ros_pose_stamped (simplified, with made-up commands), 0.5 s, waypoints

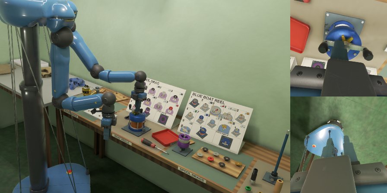R 324 -381 126, -1 0 -100, -35 -94 0, 24. L 541 -126 167, -2 -3 -100, -65 76 -2, 0. Base. Camera 204 -1620 862, 23 90 -36, 97 -21 8
right_pose: {position: {x: 0.3239, y: -0.3809, z: 0.1256}, orientation: {x: -0.984, y: 0.180, z: 0.006, w: 0.001}}
right_gripper: {position: 0.0239}
left_pose: {position: {x: 0.5410, y: -0.1264, z: 0.1669}, orientation: {x: 0.347, y: -0.938, z: 0.013, w: 0.014}}
left_gripper: {position: 0.0000}
base: {forward: 0.0000, left: 0.0000, turn_left: 0.000}

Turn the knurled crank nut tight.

right_pose: {position: {x: 0.3178, y: -0.3781, z: 0.1293}, orientation: {x: -0.984, y: 0.180, z: 0.001, w: 0.000}}
left_pose: {position: {x: 0.5330, y: -0.1253, z: 0.1723}, orientation: {x: 0.347, y: -0.938, z: 0.016, w: 0.003}}
left_gripper: {position: 0.0050}
base: {forward: -0.0005, left: 0.0011, turn_left: 0.002}
